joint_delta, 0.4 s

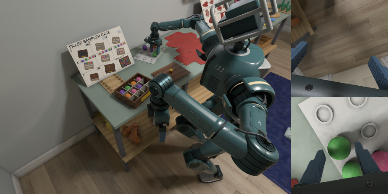R joints 94 95 -103 85 -90 81 -56, 330 -613 49, 0 0 -100, 72 -70 0, 53. L joints 124 58 -102 106 -68 102 -131, 408 274 268, 0 0 -100, 0 100 0, 110. Torso joints 264. Base. Camera 473 682 842, -2 -70 -71, -100 7 -4

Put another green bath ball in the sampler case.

R492497493498501486499486 B500500500
